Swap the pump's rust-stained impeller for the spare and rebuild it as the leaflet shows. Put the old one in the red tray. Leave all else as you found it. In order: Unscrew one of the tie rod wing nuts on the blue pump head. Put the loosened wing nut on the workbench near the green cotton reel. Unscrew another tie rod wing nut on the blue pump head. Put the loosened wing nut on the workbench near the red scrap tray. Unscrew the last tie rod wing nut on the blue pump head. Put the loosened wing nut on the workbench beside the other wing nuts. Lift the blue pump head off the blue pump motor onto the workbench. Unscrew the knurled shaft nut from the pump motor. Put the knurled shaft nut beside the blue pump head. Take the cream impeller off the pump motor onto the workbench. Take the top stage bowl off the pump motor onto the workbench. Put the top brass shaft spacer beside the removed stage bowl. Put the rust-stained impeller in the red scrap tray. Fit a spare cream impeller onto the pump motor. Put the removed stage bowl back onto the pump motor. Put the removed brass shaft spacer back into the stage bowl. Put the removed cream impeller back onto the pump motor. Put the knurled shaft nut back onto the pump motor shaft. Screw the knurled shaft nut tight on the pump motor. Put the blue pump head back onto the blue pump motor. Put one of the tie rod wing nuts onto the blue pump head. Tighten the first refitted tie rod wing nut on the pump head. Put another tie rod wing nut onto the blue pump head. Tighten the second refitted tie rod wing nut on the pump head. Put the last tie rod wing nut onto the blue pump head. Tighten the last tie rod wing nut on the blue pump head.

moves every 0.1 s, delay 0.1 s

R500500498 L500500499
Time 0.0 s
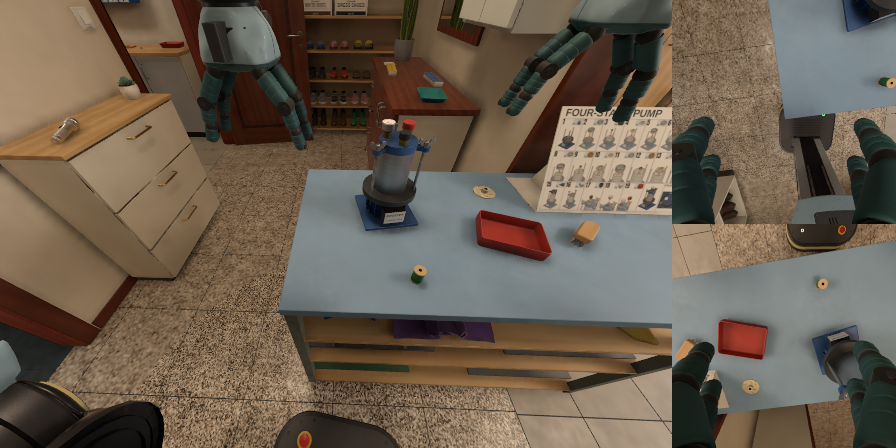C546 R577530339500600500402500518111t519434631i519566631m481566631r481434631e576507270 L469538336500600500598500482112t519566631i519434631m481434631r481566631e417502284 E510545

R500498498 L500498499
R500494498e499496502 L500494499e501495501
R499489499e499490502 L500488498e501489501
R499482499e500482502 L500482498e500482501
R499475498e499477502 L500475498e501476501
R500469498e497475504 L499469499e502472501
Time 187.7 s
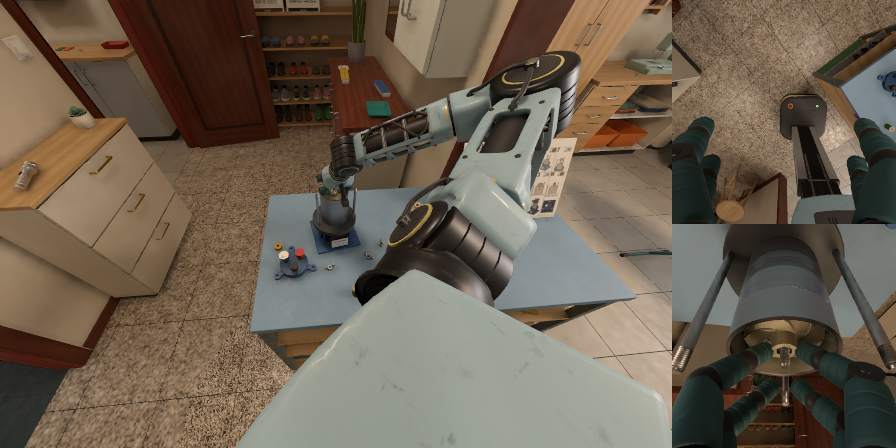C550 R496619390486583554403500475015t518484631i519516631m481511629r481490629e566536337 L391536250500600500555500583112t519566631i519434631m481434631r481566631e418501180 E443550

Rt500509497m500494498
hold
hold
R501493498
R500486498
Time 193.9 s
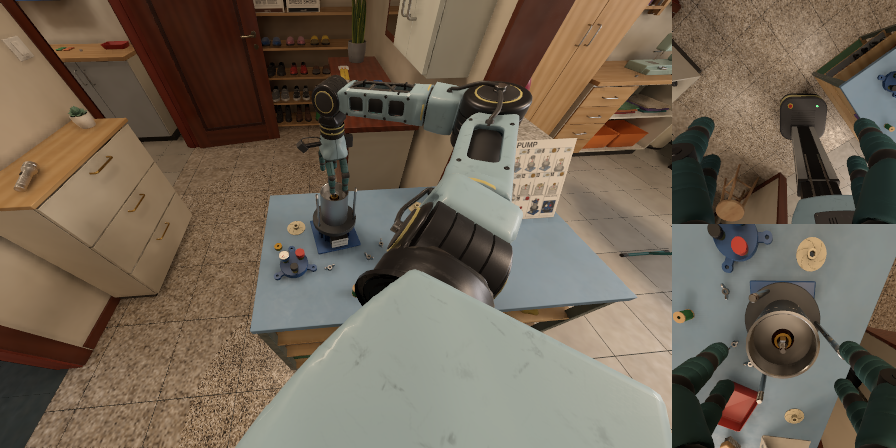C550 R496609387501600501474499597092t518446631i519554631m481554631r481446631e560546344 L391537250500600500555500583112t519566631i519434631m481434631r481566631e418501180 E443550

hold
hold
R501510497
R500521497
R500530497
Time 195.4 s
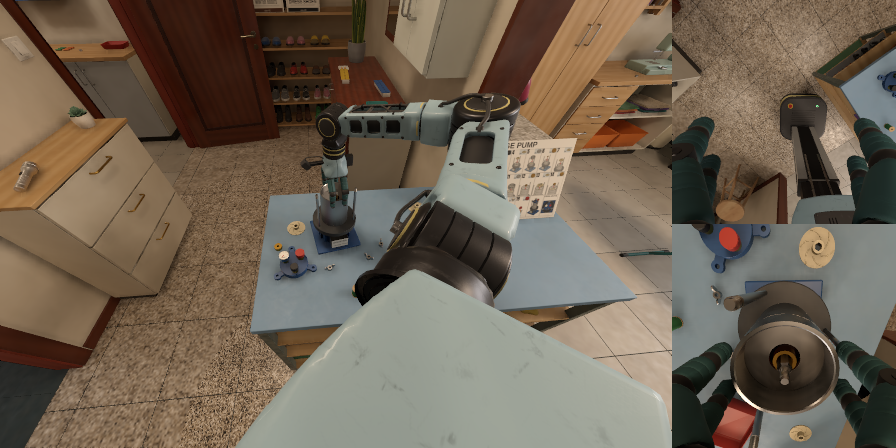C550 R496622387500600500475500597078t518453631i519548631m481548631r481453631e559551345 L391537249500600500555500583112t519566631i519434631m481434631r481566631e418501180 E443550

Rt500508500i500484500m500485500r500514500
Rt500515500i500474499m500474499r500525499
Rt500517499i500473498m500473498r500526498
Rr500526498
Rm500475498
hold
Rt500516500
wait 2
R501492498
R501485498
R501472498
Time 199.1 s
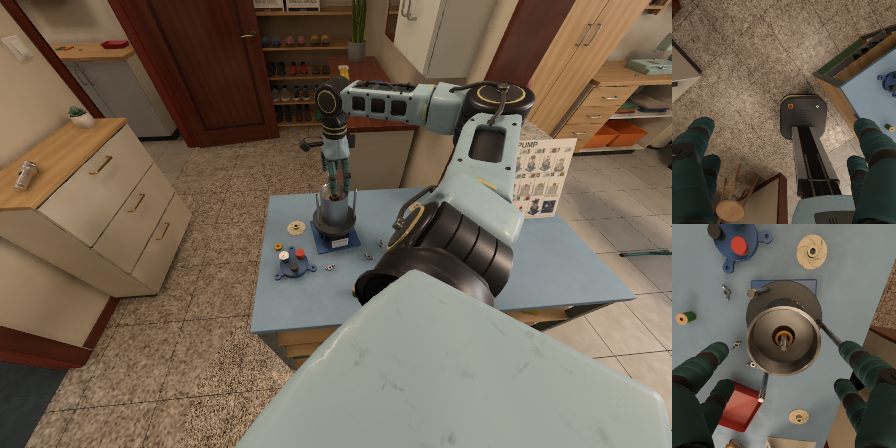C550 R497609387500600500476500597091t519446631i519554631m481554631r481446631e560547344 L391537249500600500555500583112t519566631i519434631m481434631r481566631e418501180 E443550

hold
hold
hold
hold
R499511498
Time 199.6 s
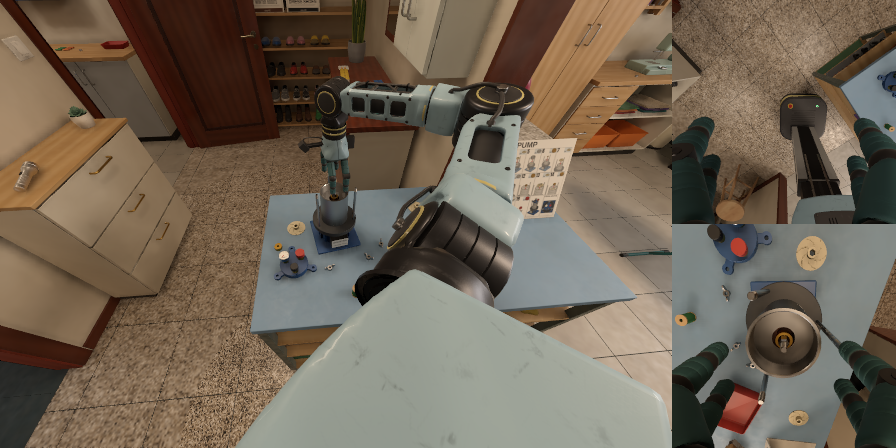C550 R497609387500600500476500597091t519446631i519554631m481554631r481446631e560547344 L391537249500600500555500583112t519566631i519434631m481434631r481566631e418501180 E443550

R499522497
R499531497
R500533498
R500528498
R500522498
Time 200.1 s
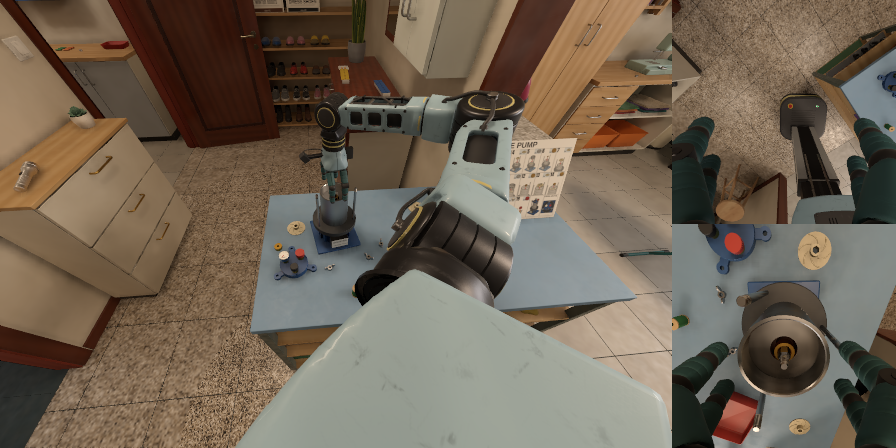C550 R496619387500600500475500597091t519446631i519554631m481554631r481446631e559551345 L391537249500600500555500583112t519566631i519434631m481434631r481566631e418501180 E443550

R501513498
hold
hold
Rt500506500i500495500m500494500r500505500
Rt500512500i500489500m500488500r500511500
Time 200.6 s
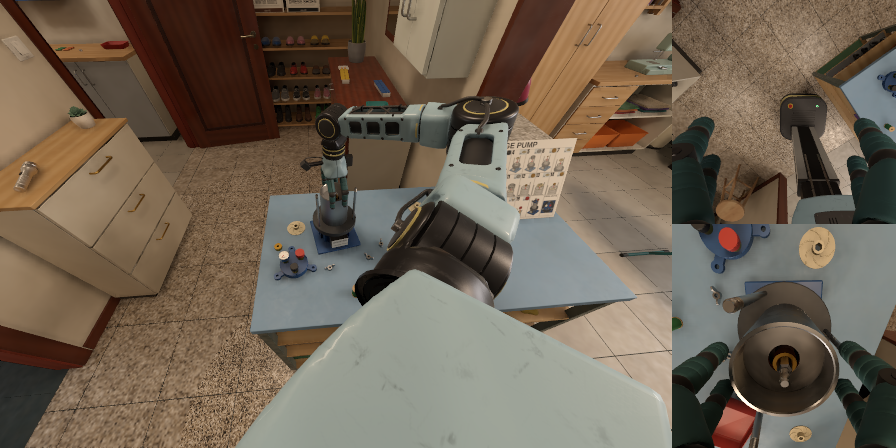C550 R496623387500600500475500597089t519447631i519553631m481553631r481447631e559552345 L391537249500600500555500583112t519566631i519434631m481434631r481566631e418501180 E443550

Rt500512500i500489500r500511500
Rt500502500i500496500m500495500r500504500
Rt500509500i500485500m500483500r500515500
Rt500519499i500471498m500469497r500528498
R500499498t500523498i500465496m500464495r500534496
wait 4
R501493498
R501485498
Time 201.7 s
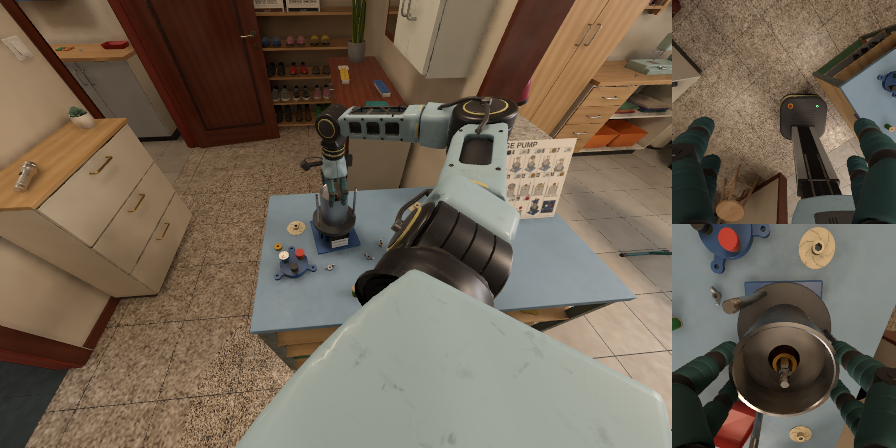C550 R496623387500600500475500597074t519455631i519546632m481546631r481455632e559552345 L391537249500600500555500583112t519566631i519434631m481434631r481566631e418501180 E443550

R500472499
R500463499
R501459499
R501462498
R501473498
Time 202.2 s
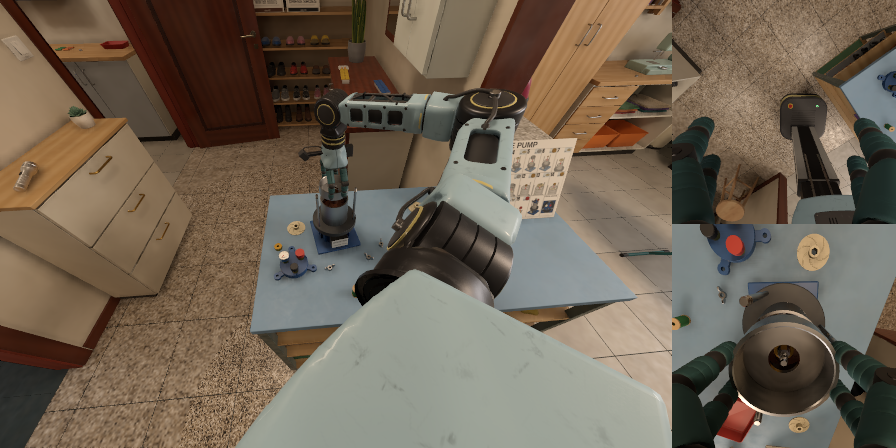C550 R496613387500600500475500597074t519455631i519546632m481546631r481455632e560549344 L391537249500600500555500583112t519566631i519434631m481434631r481566631e418501180 E443550

R501485498
R501493498
hold
hold
hold
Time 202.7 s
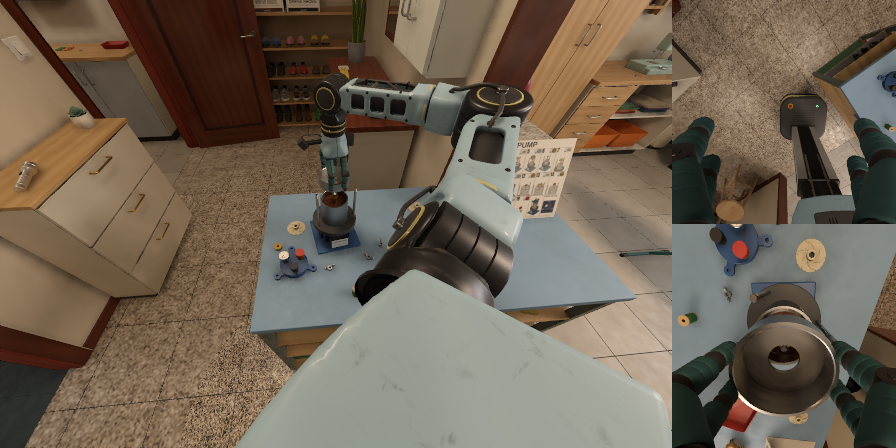C550 R496607387500600500475500597074t519455631i519546632m481546631r481455632e560547344 L391537249500600500555500583112t519566631i519434631m481434631r481566631e418501180 E443550

hold
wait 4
R504488498
R509477499
R522470503
R537471506
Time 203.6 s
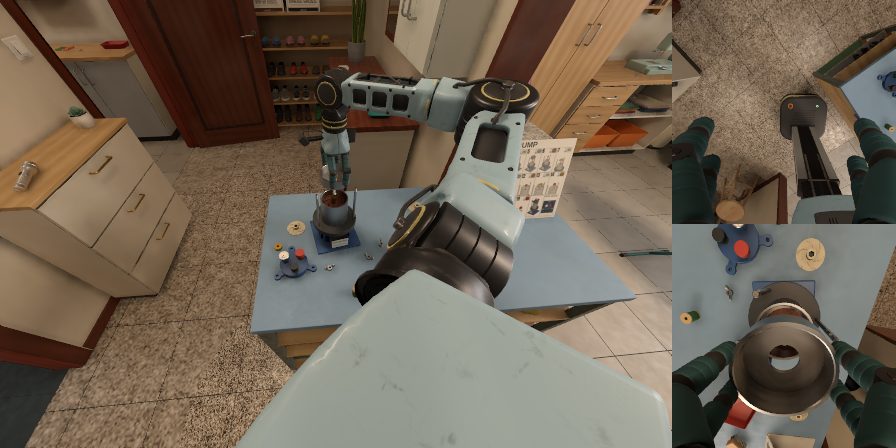C550 R498602387500600500475500597074t519455631i519546632m481546631r481455632e561543342 L391537249500600500555500583112t519566631i519434631m481434631r481566631e418501180 E443550

R553483511
R564499513
R568518514
R566533514
R560546512
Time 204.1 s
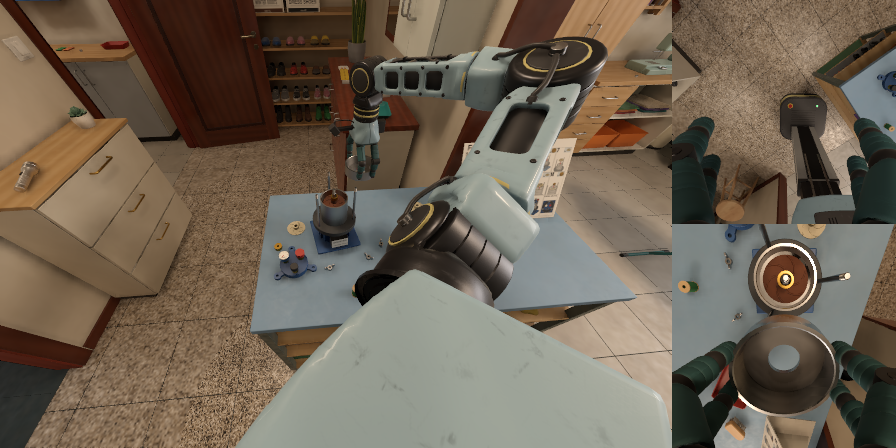C550 R518601392499600500475500597074t519455631i519545632m481546631r481455632e567532335 L391537249500600500555500583112t519566631i519434631m481434631r481566631e417501180 E443550

R553554511
R545562508
R538567506
R530571504
R524574503
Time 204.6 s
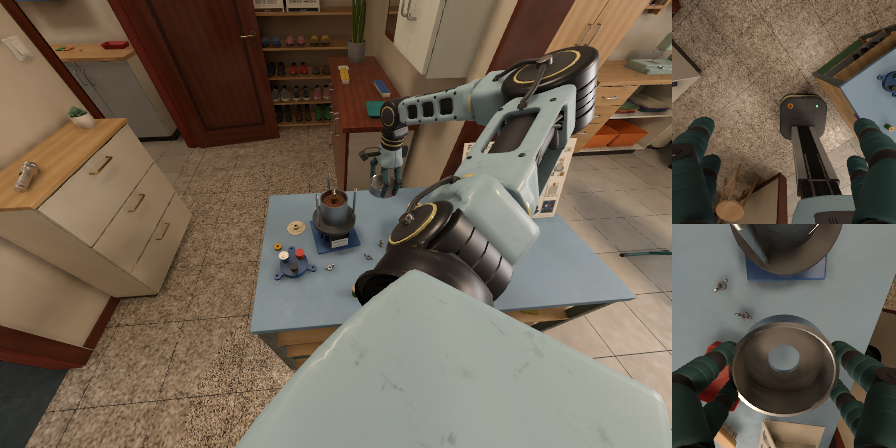C550 R538627396499600500476500597074t519455631i519545632m481546631r481455632e569537335 L390537249500600500555500583112t519566631i519434631m481434631r481566631e417501180 E443550

R518576502
R513576501
R508572499i501467495m501465494r501533495
R504566499i501467495m501465494r501533495
R502554498i501467495m501465494r501533495
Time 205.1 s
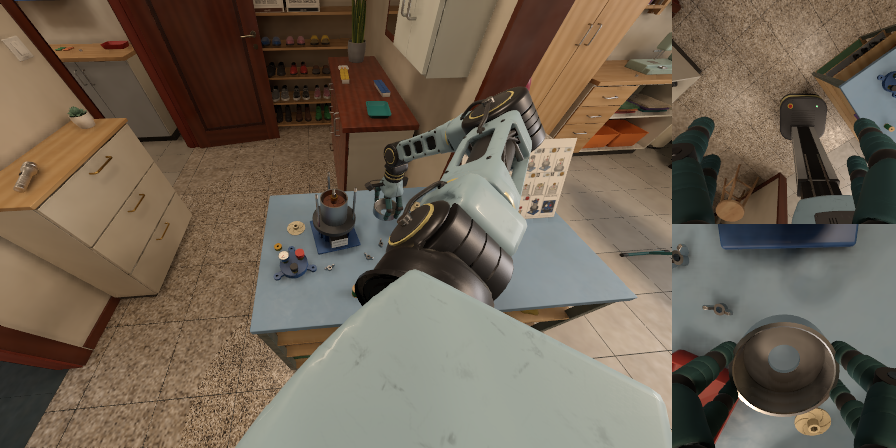C550 R543656398500600500475500597074t519455631i519545631m481545631r481455631e563552342 L390537249500600500555500583112t519566631i519434631m481434631r481566631e417501180 E443550

R500542497i501467495m501465494r501533495
R499530497i501467495m501465494r501533495
R499520498i501467495m501465494r501533495
R500511498i501467495m501465494r501533495
Ri501467495m501465494r501533495
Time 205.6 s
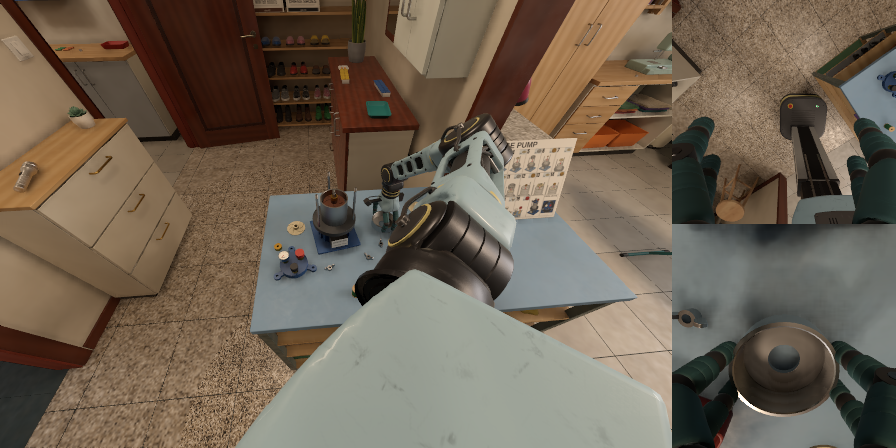C550 R544668397500600500475500597074t519455631i519545631m481545631r481455631e560560344 L390537249500600500555500583112t519566631i519434631m481434631r481566631e417501180 E443550

Ri501467495m501465494r501533495
Ri501467495m501465494r501533495
Ri501467495m501465494r501533495
Ri501467495m501465494r501533495
Ri501467495m501465494r501533495
Ri502467495m501465494r502533495
R499499499t499522498i502467495m502465494r502533495
Ri502467495m502465494r502533495
Ri502467495m502465494r502533495
Ri502467495m502465494r502533495
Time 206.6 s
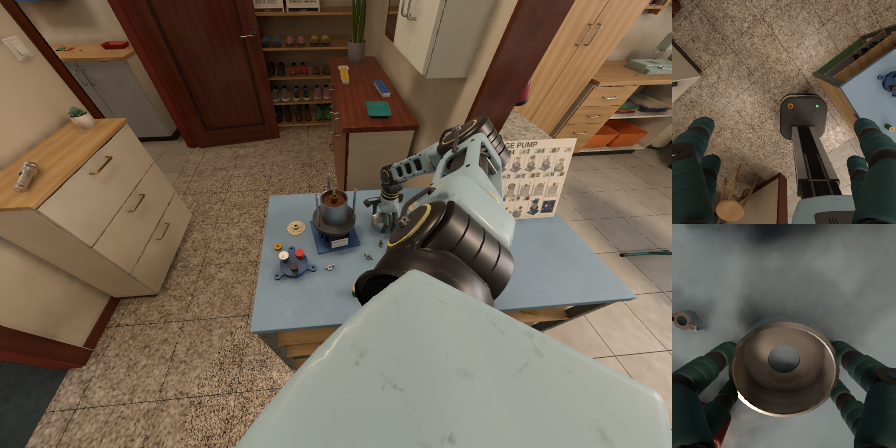C550 R543669398500600500475500597074t519455631i519545631m481546631r481455631e559561344 L390537249500600500555500583112t519566631i519434631m481434631r481566631e417501180 E443550

Ri502467495m502465494r502533495
Ri502467495m502465494r502533495
Ri502467495m502465494r502533495
Ri502467495m502465494r502533495
Rt499511500i501483499m501482499r501517499
Rt500499500i500499500m500499500r500499500
Rt500498500i500502500m500502500r500498500
Rt500496500i500504500m500504500r500496500
Rt500492500i500508500m500508500r500493500
Rt500492500i500508500m500508500r500492500
Rt500496500i500504500m500504500r500496500
hold
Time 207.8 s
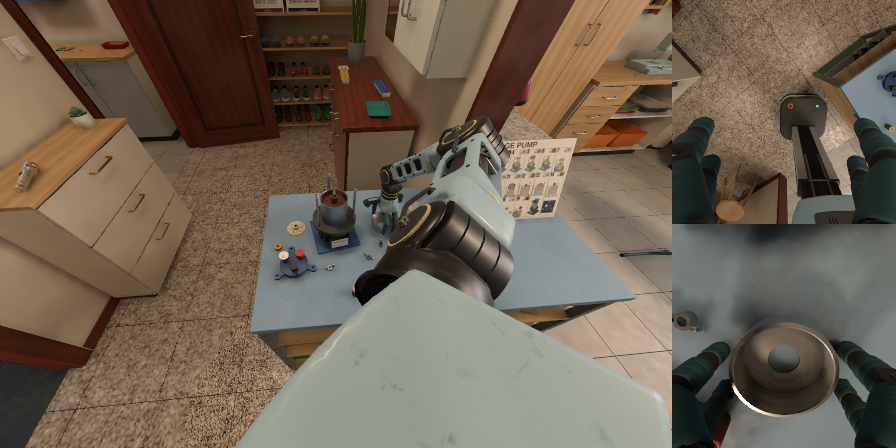C550 R543669398500600500475500597092t519445631i519554631m481554631r481446631e559561344 L390537249500600500555500583112t519566631i519434631m481434631r481566631e417501180 E443550

R500493499
R500482499
R500466499504495499500
R499449499510485496500
R496436499516475494500t500513500i500489500m500488500r500511500
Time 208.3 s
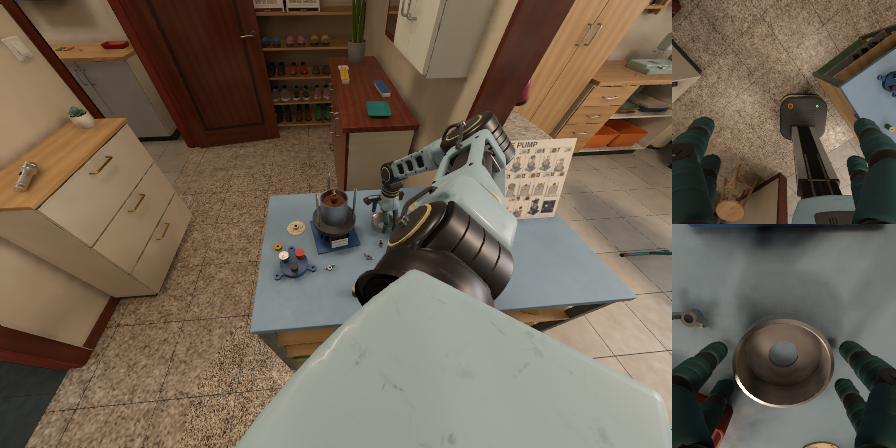C550 R543665398500600501475499597092t519445631i519554631m481554631r481446631e561557343 L390537249500600500555500583112t519566631i519434631m481434631r481566631e417501180 E443550

R492428499520468491500
R487425497522463490500t500512500i500489500m500489500r500511500
R482425497521461489500t500512500i500490500m500489500r500510500
R476426495520459489500t500512500i500489500m500488500r500511500
R471429494518458488500t500512500i500489500m500488500r500511500
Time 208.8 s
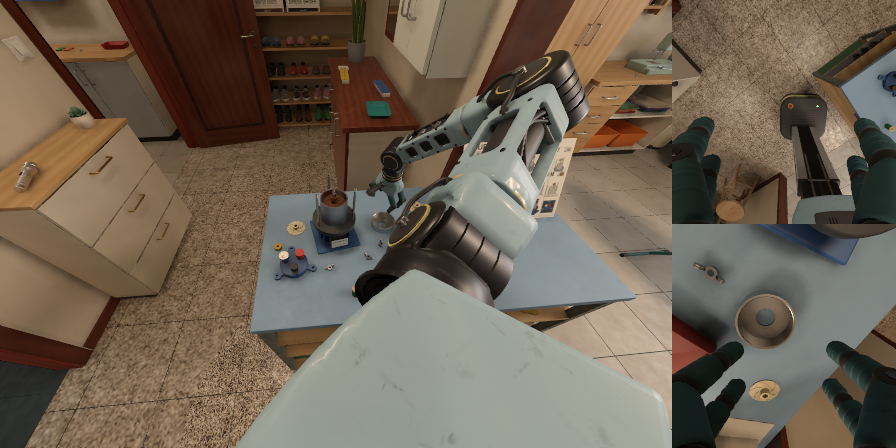C550 R540639399506596528438482576065t519461631i519542632m481541631r481458632e568534335 L390537249500600500555500583112t519566631i519434631m481434631r481566631e417501180 E443550

R464433492516457488500t500512500i500489500m500488500r500511500
R456437490515457487500t500505500i500488500m500488500r500512500
R448445488513457487500t500505500i500493500m500495500r500507500
R440454486511456486500t500503500i500494499m500494499r500506499
R434466484509458486500i500495499m500495499r500505499
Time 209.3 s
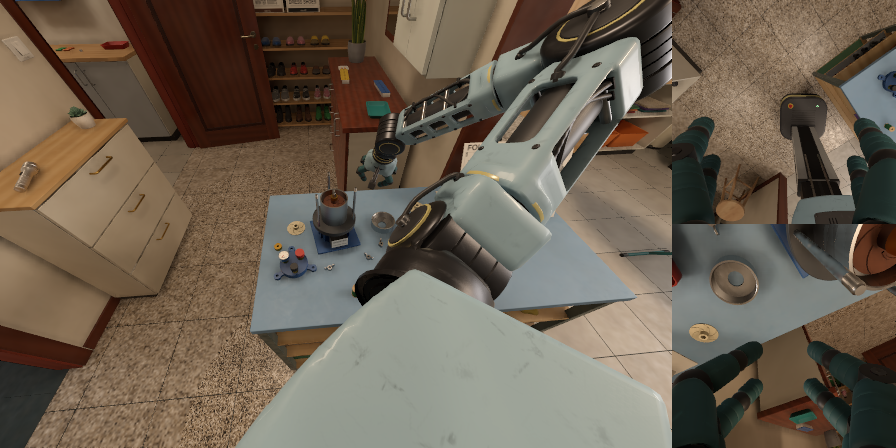C550 R523611396497586551403485520033t519476631i519526632m481525631r481474632e568517324 L390537250500600500555500583112t519566631i519434631m481434631r481566631e417501180 E443550

R430479483507461487500t500509497i500484495m500484495r500515495
R435492484505469490500t500504499i500494499m500495499r500506499
R447503487t500499501i500501501m500503501r500499501
R464507490i500506502
hold
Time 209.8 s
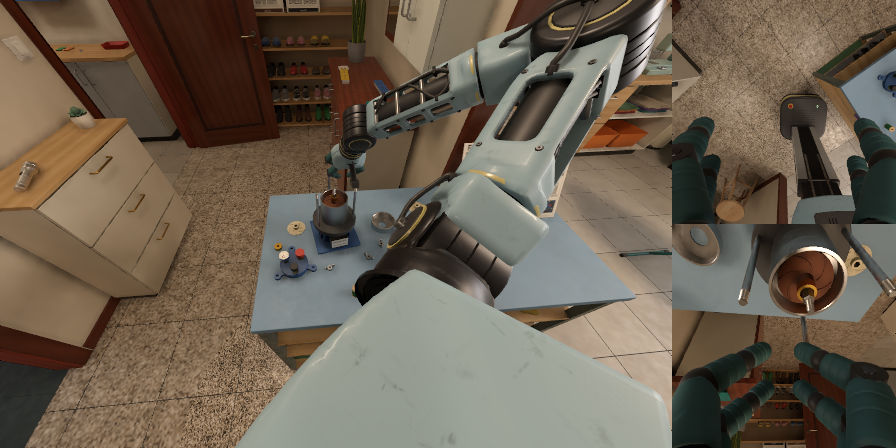C550 R499605391487583554403500477021t519480631i519518630m481518630r481481630e564521331 L391537250500600500555500583112t519566631i519434631m481434631r481566631e418501180 E443550

R492502496
hold
hold
hold
hold
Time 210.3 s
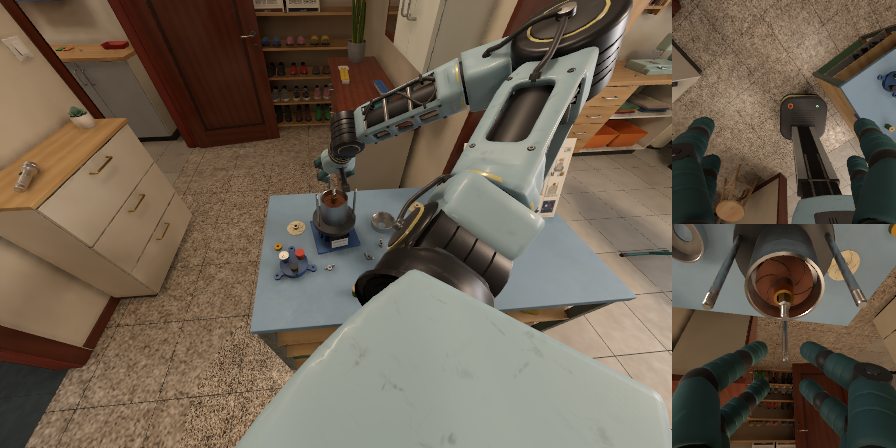C550 R495606390486583554403500475026t519479631i519521631m481522631r481479631e564522333 L391537250500600500555500583112t519566631i519434631m481434631r481566631e418501180 E443550

R500513499
R500527499
R500539499
R501543499
R501537499
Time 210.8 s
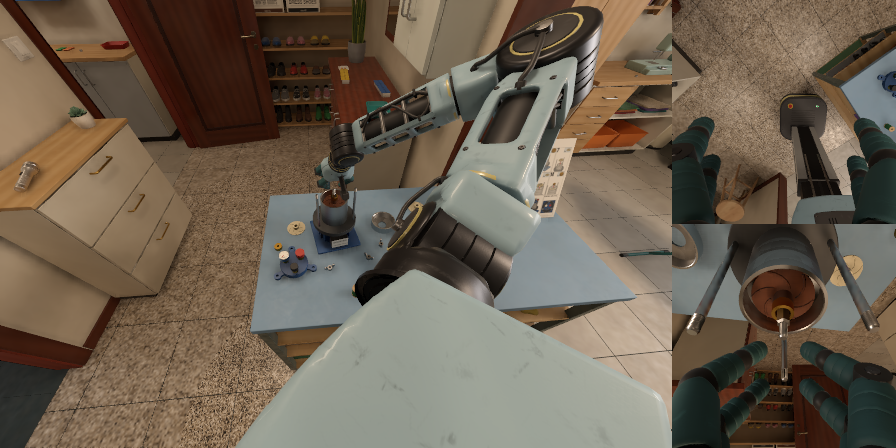C550 R495614390486583554403500475026t519479631i519521631m481522631r481479631e563526335 L391537250500600500555500583112t519566631i519434631m481434631r481566631e418501180 E443550

R501528498
R501516498
hold
R500502498
Rt500506500i500495500m500495500r500505500
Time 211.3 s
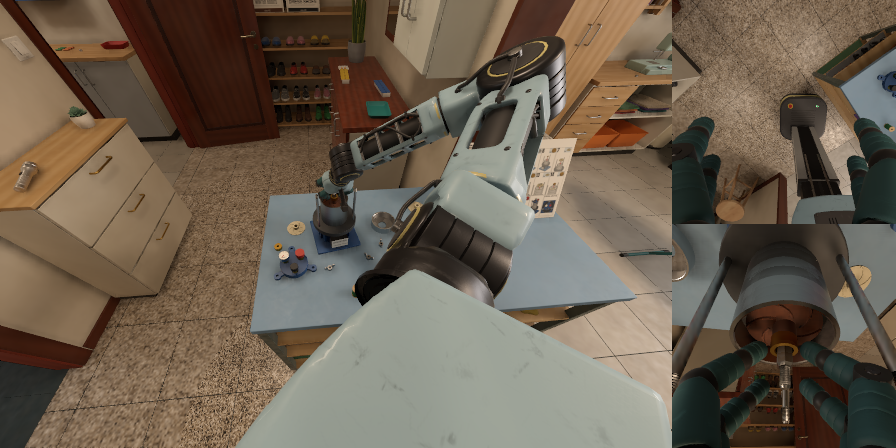C550 R495624390486583554403500475026t519479631i519521631m481522631r481479631e562533339 L391537249500600500555500583112t519566631i519434631m481434631r481566631e418501180 E443550

hold
Rt500506500i500495500m500495500r500505500
Rt500501499i500501500m500495500r500505500
Rm500495500r500505500
Rt500504499i500496499m500498499r500502499
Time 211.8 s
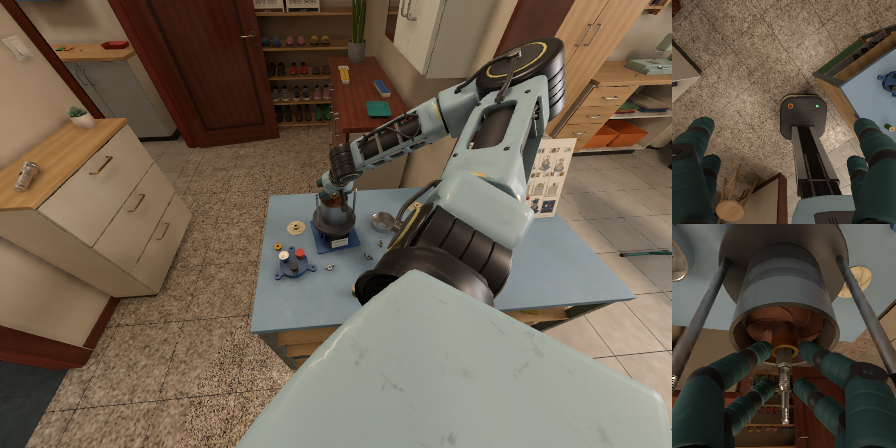C550 R495624390486583554403500475020t519483632i519520632m481515631r481485631e562534339 L391537250500600500555500583112t519566631i519434631m481434631r481566631e418501180 E443550

Rt500508498i500490497m500495498r500506497
Rt500510497i500486496m500491496r500510496
Rt500510496i500485495m500490496r500510496
Rm500493497
hold
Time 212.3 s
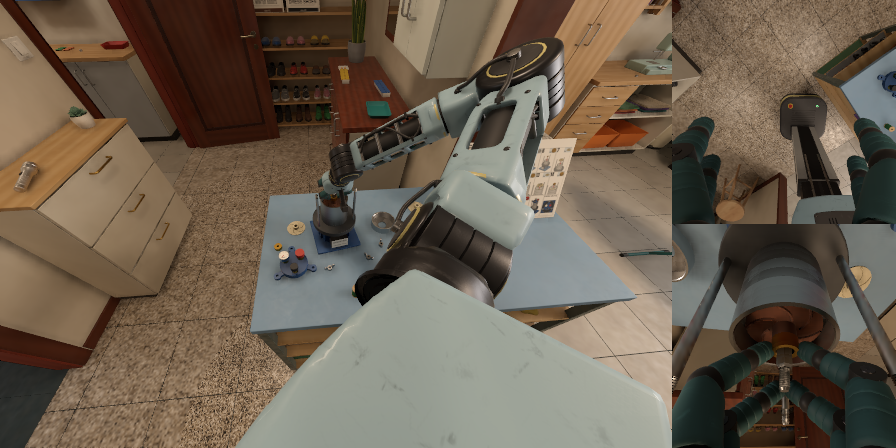C550 R495624390486583554403500475017t519485631i519518631m481507628r481494628e562534339 L391537250500600500555500583112t519566631i519434631m481434631r481566631e417501180 E443550

Rr500503498
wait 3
Re492490501
Re485481502
Re478474502
R500498499e474472501
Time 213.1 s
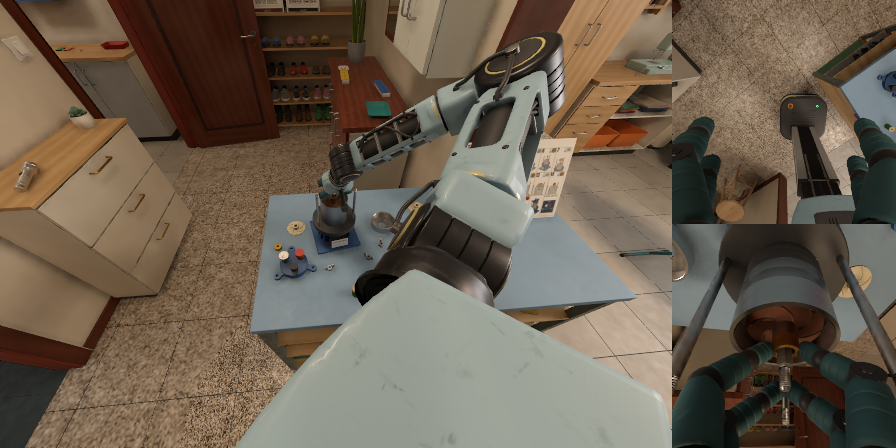C550 R495624390486583554403500476016t519485631i519518631m481507628r481494628e560531340 L390537250500600500555500583112t519566631i519434631m481434631r481566631e417501180 E443550

R500497499e473472500
R500492498e478474497
R500485498
R500473498
R501464500
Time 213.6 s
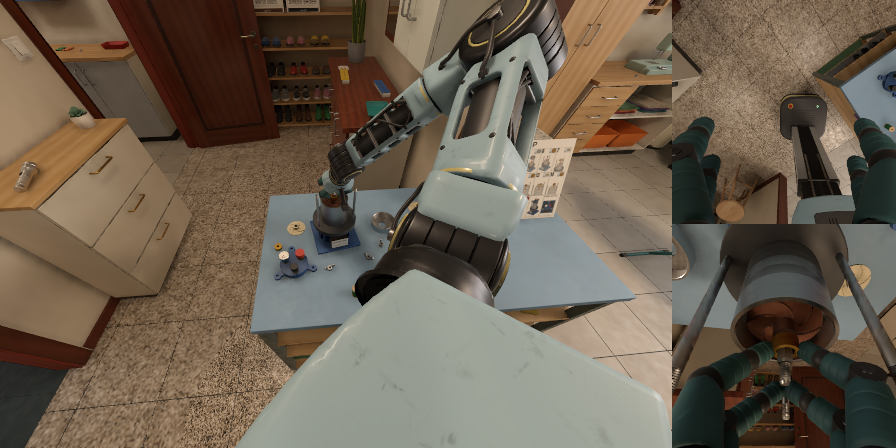C550 R495621390486583554403500475016t519485631i519518631m481507628r481494628e551519338 L391537250500600500555500583112t519566631i519434631m481434631r481566631e418501180 E443550

R506461503
R514466509
R528481521
R540499531500499500500
R548520538500498500500
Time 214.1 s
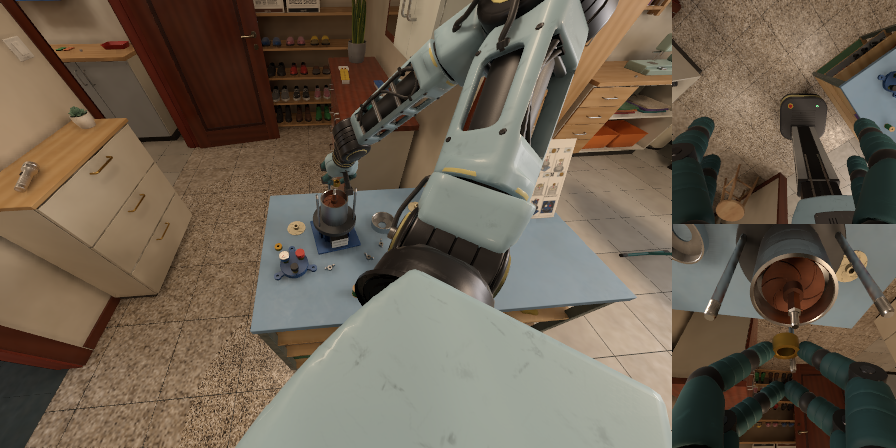C550 R500610394486583554403500475016t519485630i519518631m481507628r481494628e550509331 L391537250500600500555500583112t519566631i519434631m481434631r481566631e418501180 E443550

R549537539500495500500
R546550535501489500500
R540559530501483499500
R533567523501478499500
R527572518500476499500
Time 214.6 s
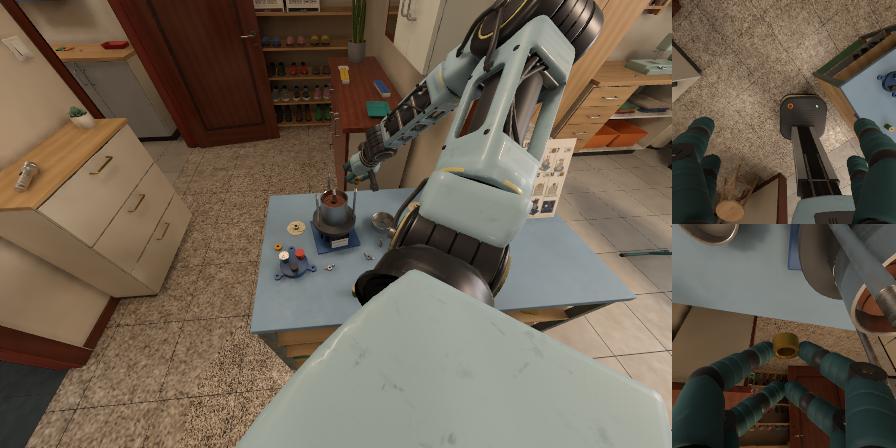C550 R516623407480583552406499466016t519485630i519518631m481507628r481494628e554519337 L391537250500600500555500583112t519566631i519434631m481434631r481566631e417501180 E443550

R520576512500475500500
R515575508501476500500
R510567503501480500500
R506556500501485500500
R506546499501489500500
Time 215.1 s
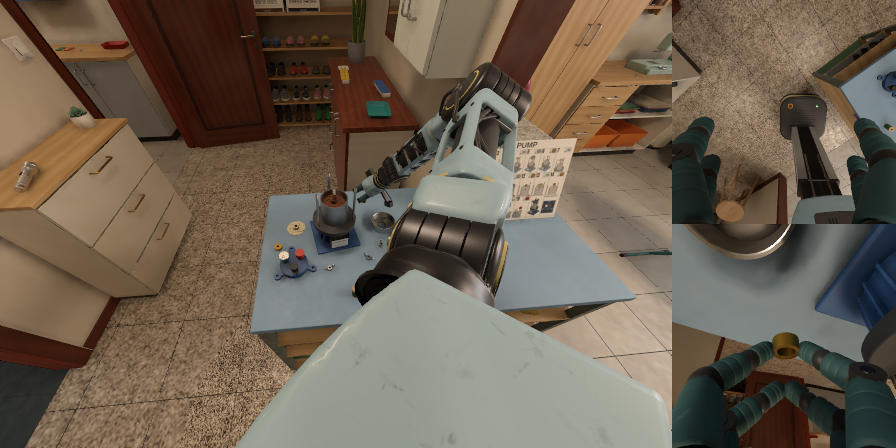C550 R522654413464583542423499436016t519485630i519518631m481507628r481494628e556549346 L390537249500600500555500583112t519566631i519434631m481434631r481566631e417501180 E443550

R507536499
R508529499e521548485 Le500501502
R506523499
R500520498
R498517497500500499500
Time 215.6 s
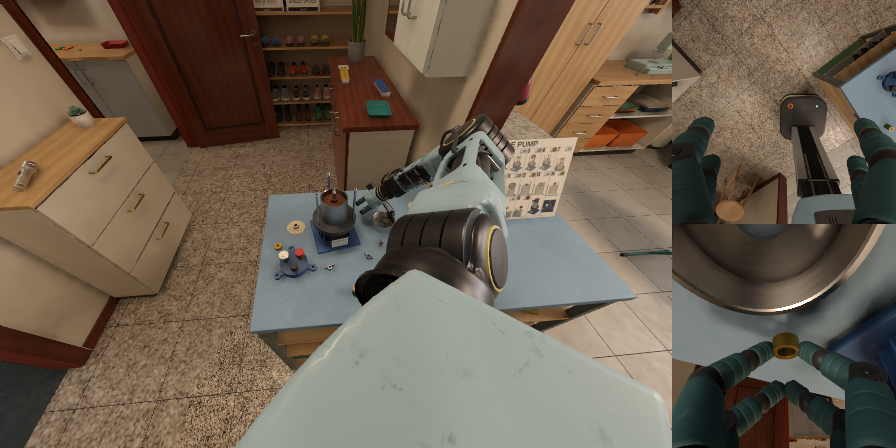C550 R525666414460583540428499430016t519485630i519518631m481507628r481494628e562565342 L391536249500600500555500583112t519566631i519434631m481434631r481566631e418501180 E443550

R497510498
hold
Rt499508498i501485494m500497499
hold
hold
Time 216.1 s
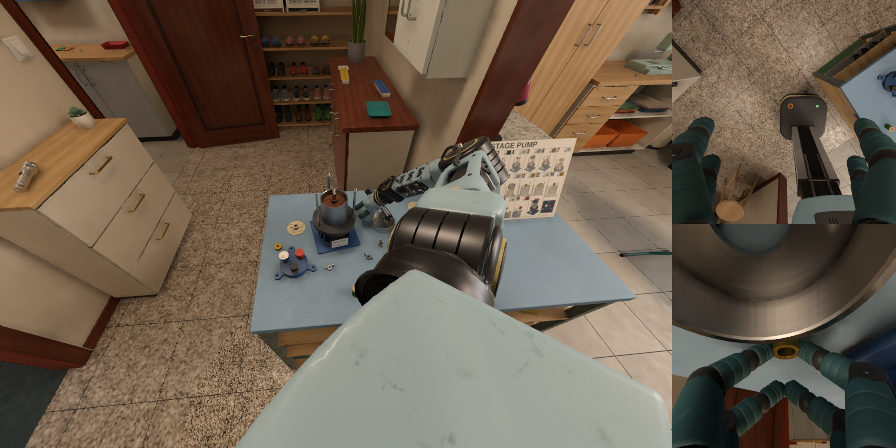C550 R524670414461583540428500430016t519485631i519518631m481507628r481494628e562569342 L390537249500600500555500583112t519566631i519434631m481434631r481566631e417501180 E443550

hold
Rt500505498i500492497m500498499r500502499
Rt500501500i500499500m500499500r500501500
Rt500498500i500502500m500502500r500498500
Rt500496500i500504500m500504500r500496500
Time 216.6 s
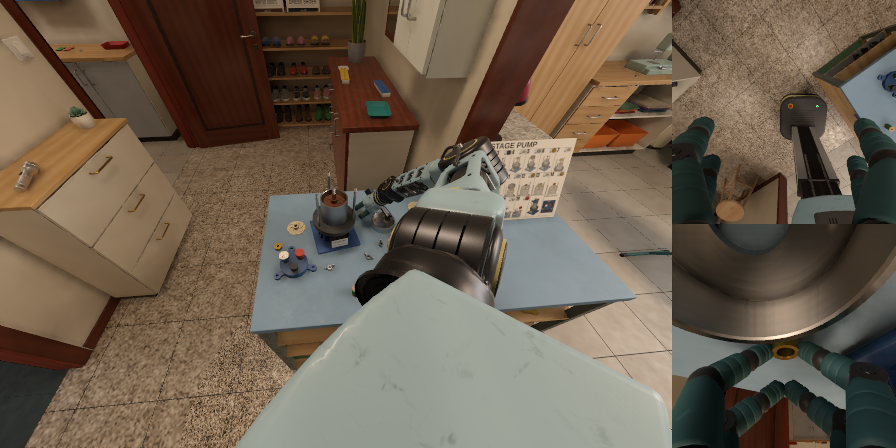C550 R524670414461583540428500430018t518484631i519519631m481507628r481493628e562569342 L390537250500600500555500583112t519566631i519434631m481434631r481566631e417501180 E443550

Rt500494500i500506500m500508501r500491501
Rt500494500i500506500m500510502r500490502
Ri500506500m500509502r500490502
Rt501496500i500505500m500507502r500493502
R502494499
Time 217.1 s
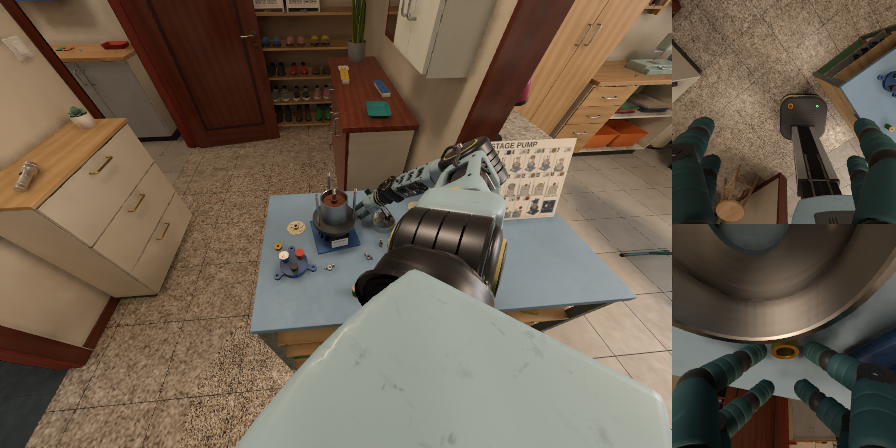C550 R524670414461583540428500430030t518478631i519524631m481518630r481482630e562569342 L390537250500600500555500583112t519566631i519434631m481434631r481566631e417501180 E443550

R503482499r500497501
R499474498500500501500t500499500i500500501m500501500r500500501
R497470497500502501500t500505499i500494499m500495499r500505499
R496472496500503500500t500502500i500497500m500501500r500499500e480457514
R500472498500505500500m500499500r500500499e483461509
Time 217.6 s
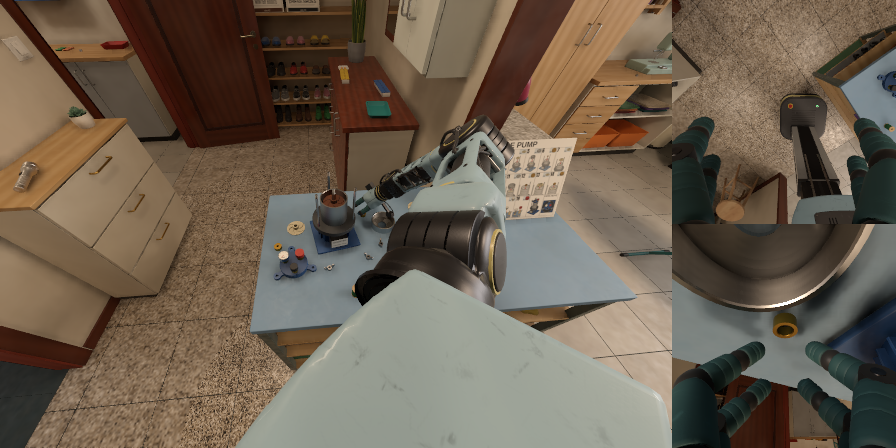C550 R523662413461583540428499431028t519479630i519524631m481519630r481482630e559557345 L390537249500600500555500583112t519566631i519434631m481434631r481566631e417501180 E443550

R503473498500506499500i500498501m500503501r500497501
R502473498500506500500
R501467498500506500500i500498500
R498452496500509500500m500501500
R495436493500513500500
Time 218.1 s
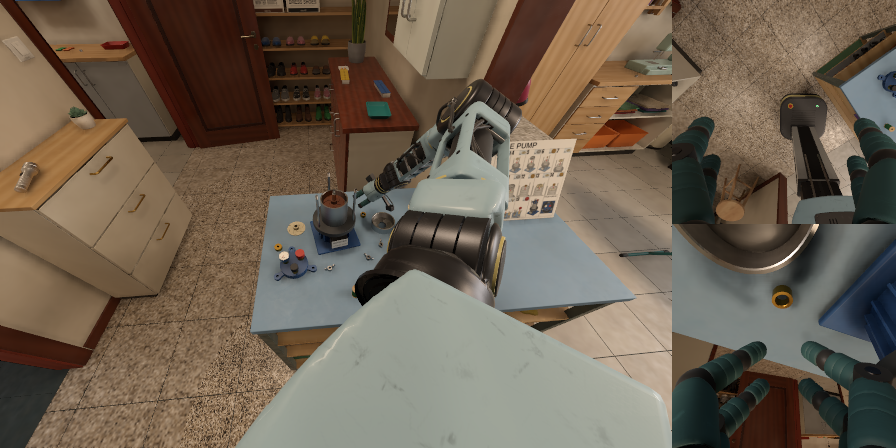C550 R523651413465583543422500437027t519478631i519522631m481521631r481479631e556544346 L391537249500600500555500583112t519566631i519434631m481434631r481566631e417501180 E443550

R491425489500516500500
R488421485500517500500
R482422480500517500500
R474426475500517500500
R465433469500517500500
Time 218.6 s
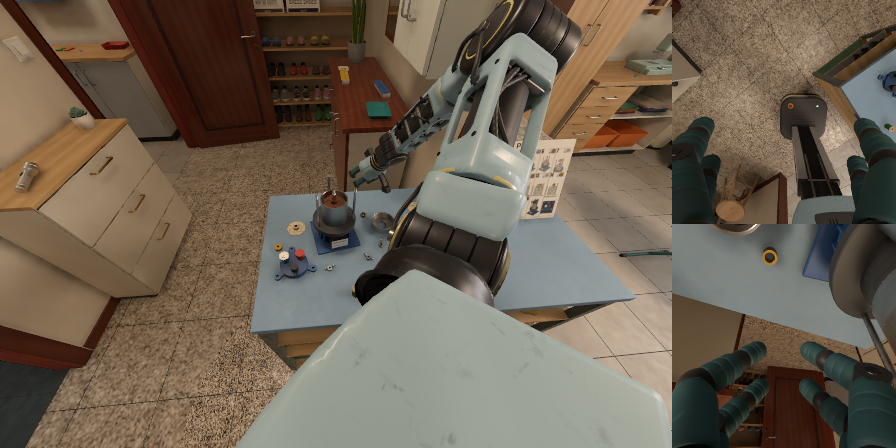C550 R518622409476583551410500456027t519478631i519521631m481521631r481479631e551517337 L390537249500600500555500583112t519566631i519434631m481434631r481566631e417501180 E443550

R457443463499516500500e469451466
R451458457499514500500e491472474
R450473456499512500500e510494487
R457489461e520511501
R467499471e519519510
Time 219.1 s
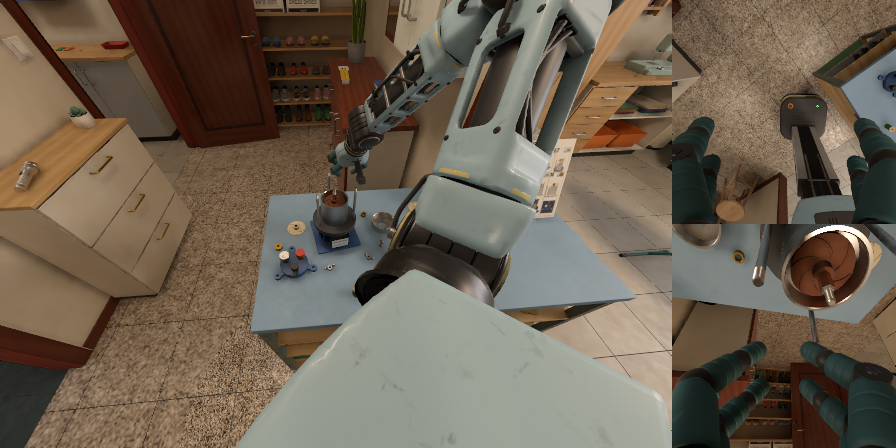C550 R501606394486583554403501474027t519478631i519521631m481522631r481479631e549506328 L391537250500600500555500583112t519566631i519434631m481434631r481566631e418501181 E443550

R480502483500501501500
hold
hold
hold
hold
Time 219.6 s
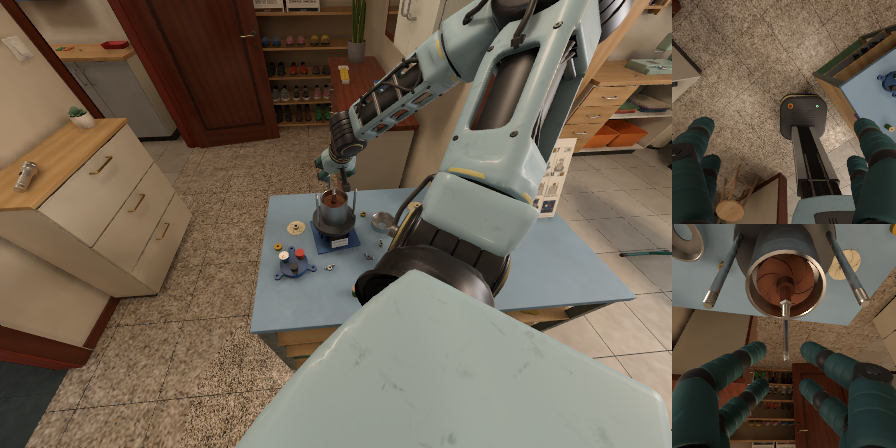C550 R496606390486583554403500475027t519478631i519521631m481522631r481479631e552510330 L391537250500600500555500583112t519566631i519434631m481434631r481566631e418501180 E443550

hold
R500510498
R500522498
R500534498
R501540499
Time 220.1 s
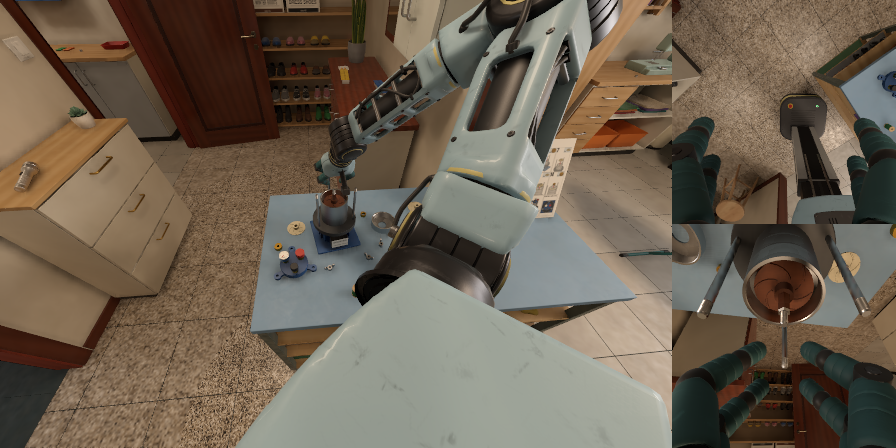C550 R495612390486583554403500475027t519478631i519521631m481522631r481479631e552514333 L391537250500600500555500583112t519566631i519434631m481434631r481566631e418501180 E443550

R501540499
R501536498
R500528498
R500520498
R500512498
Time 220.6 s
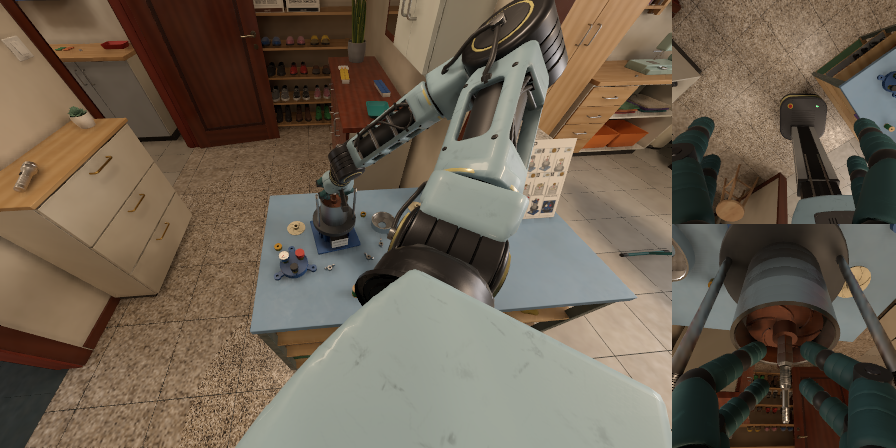C550 R495625390486583554403500475027t519478631i519521631m481522631r481479631e554525340 L391537249500600500555500583112t519566631i519434631m481434631r481566631e418501180 E443550

hold
hold
Rt500504500i500495500m500495500r500506500
hold
Rt500505500m500495500r500506500
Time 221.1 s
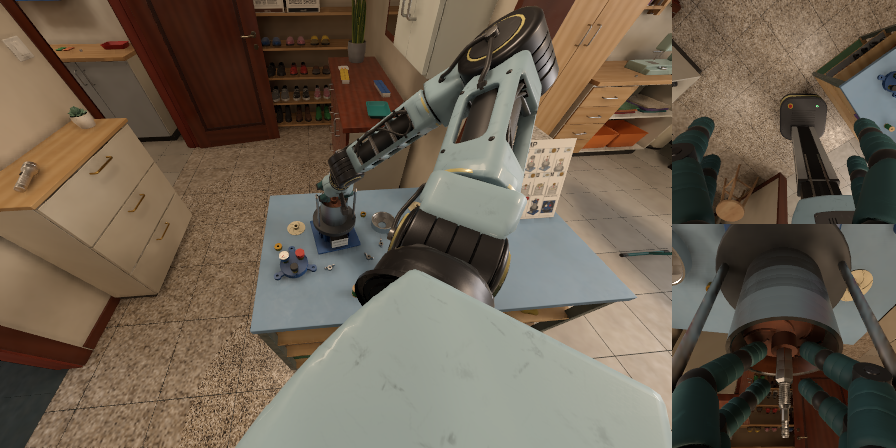C550 R495626390486583554403500475022t519480631i519519631m481518631r481482631e554527341 L391537250500600500555500583112t519566631i519434631m481434631r481566631e418501180 E443550

Rt500505500i500495500m500495500r500505500
Rt500505500i500495500m500495500
Rt500502500i500499500m500499500r500501500
R501500499t500503499i500495498m500496498r500505498
Rt500506498i500490496m500492497r500510496
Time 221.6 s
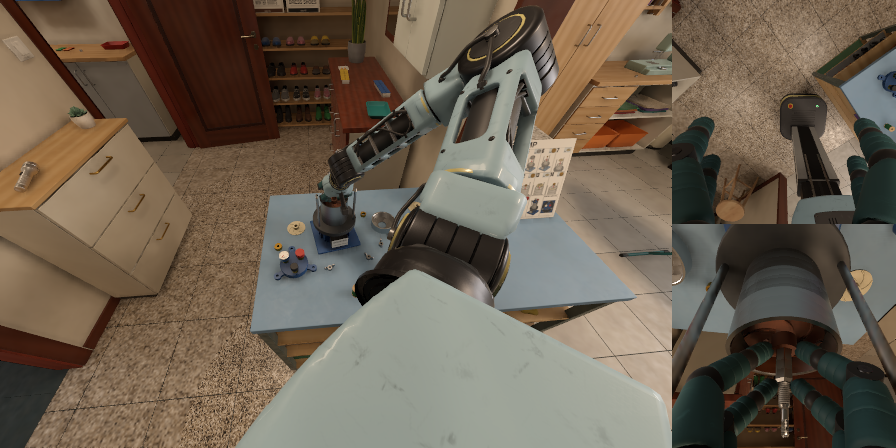C550 R495626390486583554403500475017t519484631i519517631m481514631r481487631e554527341 L391537250500600500555500583112t519566631i519434631m481434631r481566631e418501180 E443550

Rt500508496i500486494m500489495r500512494
Rt500507497i500487495r500509496
Rt500508497i500486495m500493497r500507497
Rt500506499i500490497m500498500r500502500
Rt500505499i500492498m500499500r500501500
Rt500504499i500493498m500500501r500500501
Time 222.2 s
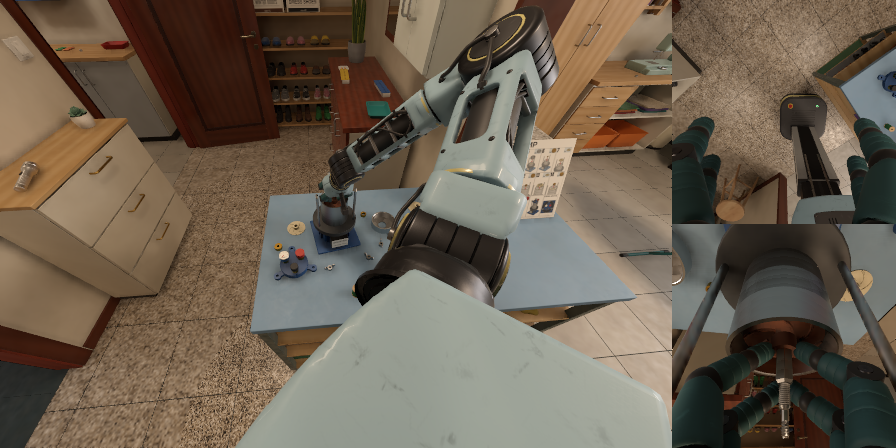C550 R496626390486583554403500475015t519485631i519516631m481508629r481494629e554527341 L391537250500600500555500583112t519566631i519434631m481434631r481566631e418501180 E443550

Rt500505498i500491497m500498499r500501499
Rt500506498i500490497m500497499r500503499
Ri500488496m500495498r500504498e504506501
Rt500507497i500487495m500494497r500505497e513516500
Rt500508497i500486495m500493497r500506497e521525499
Rt500507498i500488496m500496498r500504498e524530498
Rt500508498i500487495m500495498r500505498e521531498
